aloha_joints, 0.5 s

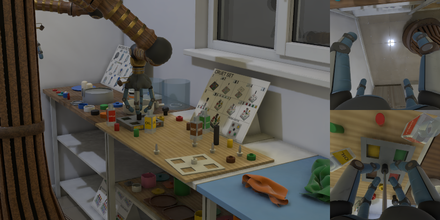R joints 28 49 -104 100 46 -86 24, 502 42 92, 0 0 -100, 58 82 0, 46, tips 0 -33 178, 33 0 178, 0 33 179, -33 0 179. L joints 21 68 101 131 -66 -97 -21, 111 655 309, 0 0 -100, 66 -75 0, 195, tips 0 110 179, 110 0 179, 0 -110 179, -110 0 179. Torso joints 560. Base. Camera -548 -2062 698, 48 84 -25, 87 -49 0
[0.358, 1.187, 1.756, 2.279, -1.155, -1.684, -0.359, 1.00, 0.000, 0.110, 0.179, 0.110, 0.000, 0.179, 0.000, -0.110, 0.179, -0.110, 0.000, 0.179, 0.481, 0.847, -1.817, 1.739, 0.809, -1.498, 0.426, 0.24, 0.000, -0.033, 0.178, 0.033, 0.000, 0.178, 0.000, 0.033, 0.179, -0.033, 0.000, 0.179, 0.560, 0.000, 0.000, 0.000]

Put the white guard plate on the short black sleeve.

[0.358, 1.187, 1.756, 2.279, -1.155, -1.684, -0.359, 1.00, 0.000, 0.110, 0.179, 0.110, 0.000, 0.179, 0.000, -0.110, 0.179, -0.110, 0.000, 0.179, 0.477, 0.931, -1.712, 1.909, 0.917, -1.660, 0.495, 0.24, 0.000, -0.033, 0.178, 0.034, 0.000, 0.178, 0.000, 0.033, 0.179, -0.033, 0.000, 0.179, 0.560, 0.000, 0.000, 0.000]
